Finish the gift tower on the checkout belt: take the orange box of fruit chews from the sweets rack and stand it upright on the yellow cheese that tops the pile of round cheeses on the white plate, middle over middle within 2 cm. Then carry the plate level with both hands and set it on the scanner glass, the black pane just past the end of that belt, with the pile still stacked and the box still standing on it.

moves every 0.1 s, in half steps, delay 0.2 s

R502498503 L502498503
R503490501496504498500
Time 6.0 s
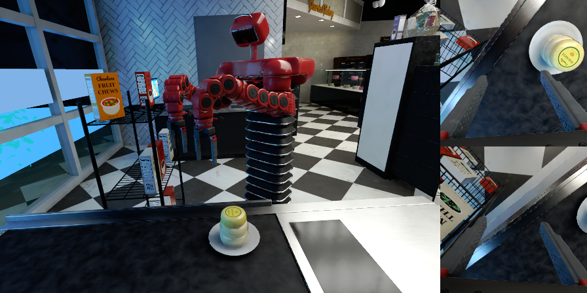C520 R446588493500600500572500431080e455523541 L480588454500600500573500431080e524525477

R505480497492510491500
R512460490484522482500e471494521
R520440483475532471500e458492534 Le496498498
R527416476467540462500e447496547
R530396469460546455500e443500560
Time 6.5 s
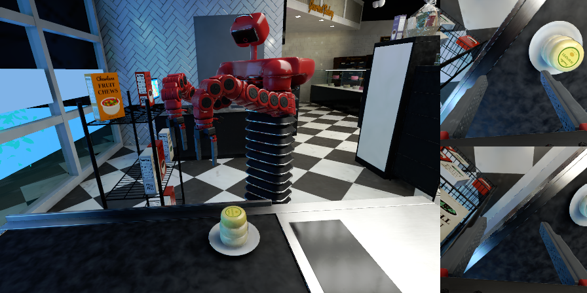C520 R448582491509599491563487424080e450522545 L480588455500600500573500431080e524525477

R530384469456548450500e443512560 Le496502498
R526376470456548445500e447510562 Le494500499
R519372474458546441500e449512561
R511370479462546439500 L501498502
R502370485467544436500
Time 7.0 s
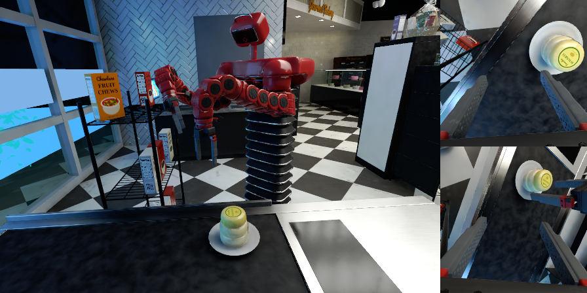C520 R453557484534582454520446419080e439523559 L480588455500600500573500431080e524526477

R494376487469544432500
R485380488474542429500
R478382488476538428500
R471388488481534425500
R464392487481530422500
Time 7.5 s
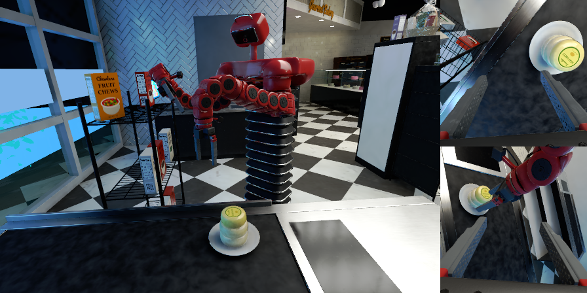C520 R451529480546548425462434435080e432527568 L480588455500600500573500431080e523526477

R456394487483528421500
R451396486482524419500
R447398484482522419500
R442400482479520418500
R435404484479516418500
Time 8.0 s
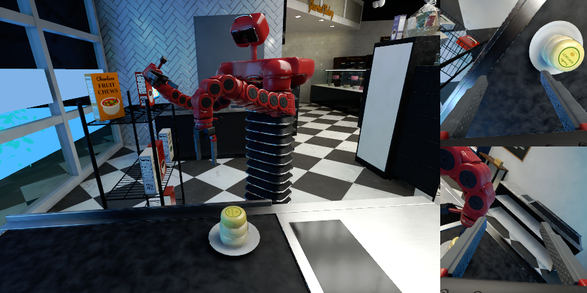C520 R441506477547509412419465453080e427530572 L480588455500600500573500431080e523526477

R432404486477514418500
R426408488475514419500
R422410488473514420500
R416416491471512421500
R416422494470512419500
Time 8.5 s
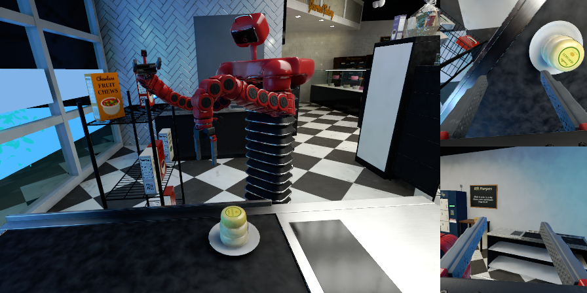C520 R426484473530469410408515464080e426534570 L480588455500600500573500431080e523526477

R415430500469512420500
R416436506469512420500
R418446512469510420500
R418454516470508419500
R419464525472506418500
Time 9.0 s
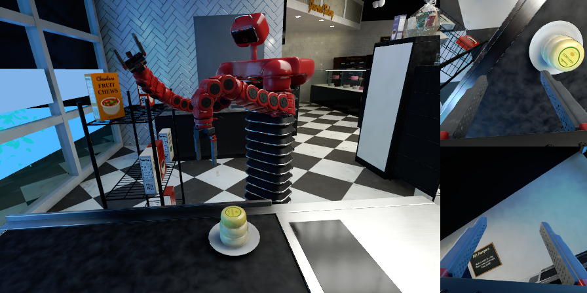C520 R406469473496441419429558461080e431537563 L480588455500600500573500431080e523526477

R422474530474502417500
R426484537474500417500
R434492542477498418500
R437502549478496417500
R440510555479492418500e511458529 Le494500499
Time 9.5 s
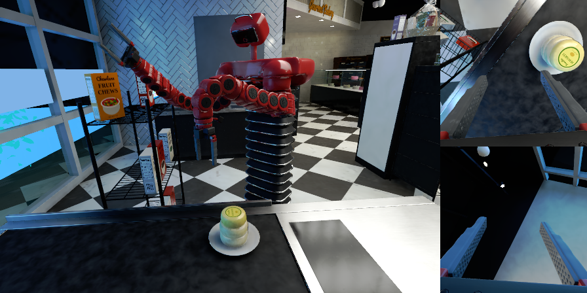C520 R388463479458441431474581447080e437532562 L480588455500600500573500431080e523526477

R444516561481490417500
R449524565481488417500
R455526575484488418500e491488513 Le496498498
R461530584484486418500e479506492
R462548586488484418500e467502504 Le496500498
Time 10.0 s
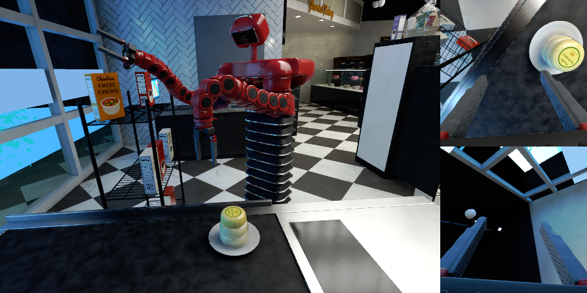C520 R375466494433466434529570435080e437523572 L480588455500600500573500431080e523526477

R459558592492488420500e457474544 L502500499
R454560600494492423500 Le496492500
R453562605495492428500 L502496503
R451558599493488433500
R454554588490482443500
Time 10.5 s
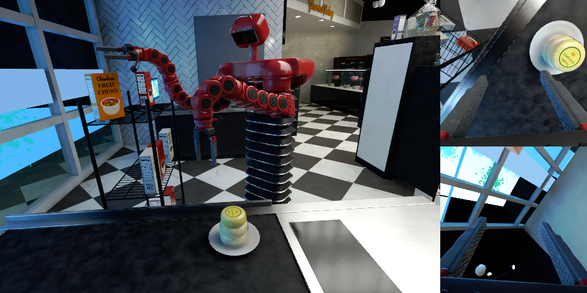C520 R365479514431504428569534436080e427520583 L480589455500600500573500431080e523526477

R462544571485480453500 L503498501
R469530552483484466500
R484512531487490480500
R495504515 L504498500
hold
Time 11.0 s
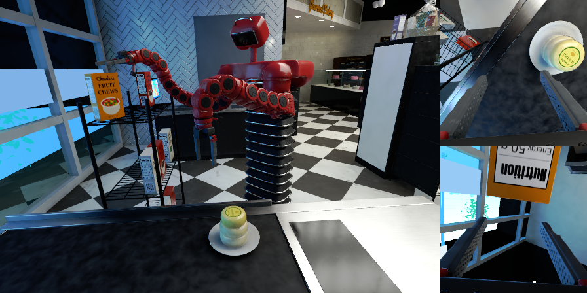C520 R356488530444517419583501444080e418516603 L480588455500600500573500431080e523525477

hold
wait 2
R503498501
hold
R507496500
hold
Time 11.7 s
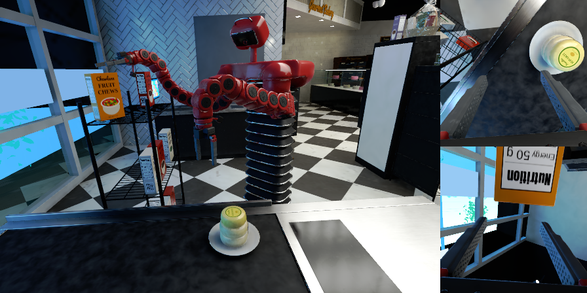C520 R356488530445517418583500444080e418516603 L480588455500600500573500431080e523525477

hold
R503496501500498500500
hold
hold
R506508498
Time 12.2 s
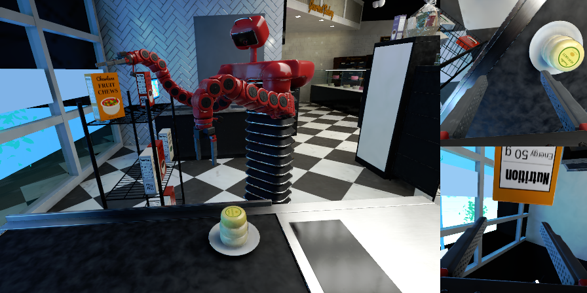C520 R356488530446518418583500445080e418516604 L480588455500600500573500431080e523525477

R507524493
R503550486
R494572480
R490578480
R491574482
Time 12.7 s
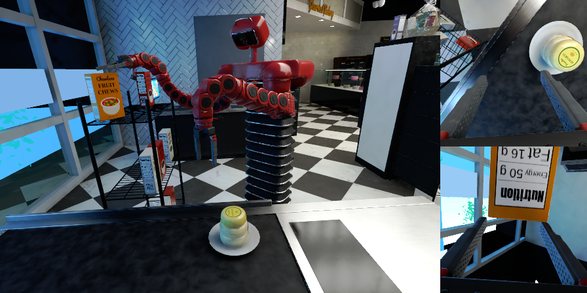C520 R356496528445518418583500445080e417524601 L480588455500600500573500431080e523525477

R493558488
R496540490
R501516494
R503504498
hold
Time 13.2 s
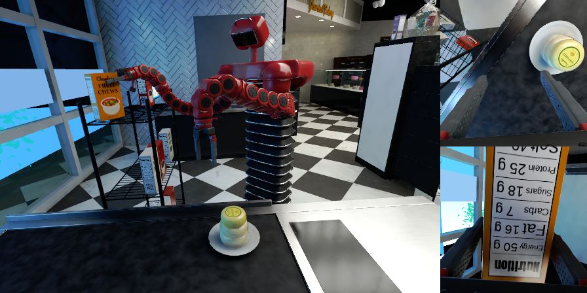C520 R354509525446517418583500445080e417536597 L480588455500600500573500431080e524525477

hold
R503496501500500500472
hold
hold
hold
hold
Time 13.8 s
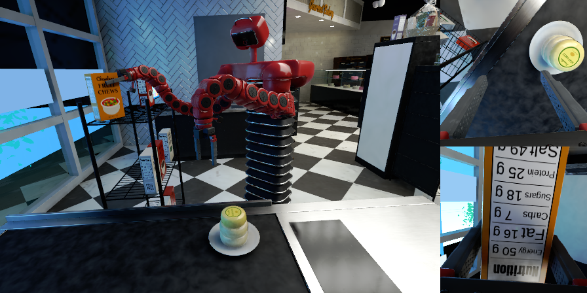C520 R354509525446517418583500445060e417536597 L480588455500600500573500431080e523525477

hold
R504496502500500500491
R504488502
R504480502
R506464501
R506454501
R506454501
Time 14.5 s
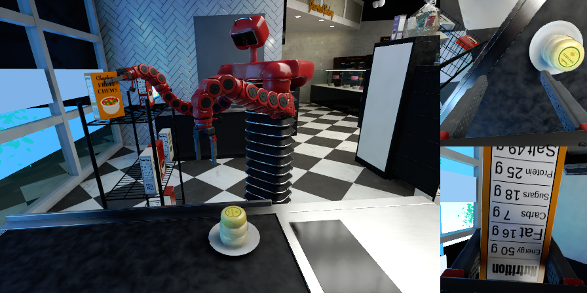C520 R354506525446518418583500445059e417533597 L480588455500600500573500431080e524525477

R504466502
R504478502
hold
hold
hold
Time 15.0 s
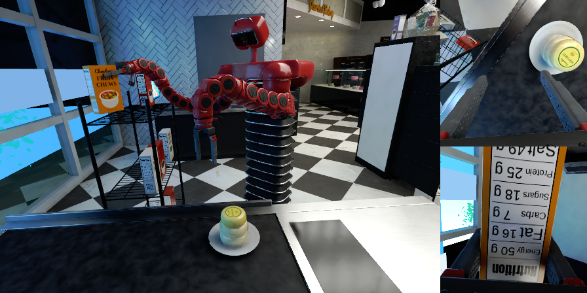C520 R354500525446518418583500445059e417527598 L480588455500600500573500431080e524525477

hold
hold
hold
R506494501
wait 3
R512488490498498501500 L505504492502498506460
R523482476498494501500 L506510480504496510460
R537476450498490501500 L511518465506494517460
R550478426501488502500 L513524454509494522460
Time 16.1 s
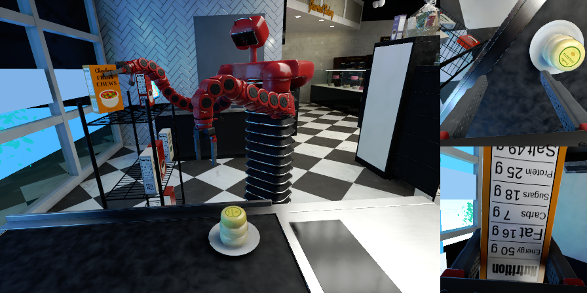C520 R355499523447517417584500446059e417526597 L480589453498600501573502432074e525526476

R561482405501486502500 L517528449510492527460
R570488394500486500500 L519528448508490528467
R577490390498484501500 L523524450505490527500
R580494395498484501500 L527520452505490527500
R584496397500484500500 L532518454507490526500
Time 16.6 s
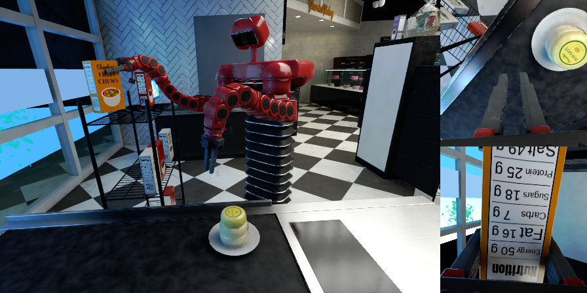C520 R368496502456517412589500455059e421523585 L483595442479598507575521438013e537537467

R585498402500484500500 L536518456508488528500
R590498403500482500500e530502427 L539516457506488529500e580502473
R595500407498482501500e529508422 L542512457505488527500
R600500411498480501500 L552512458504486526500
R604504413500480500500 L551508461505486527500
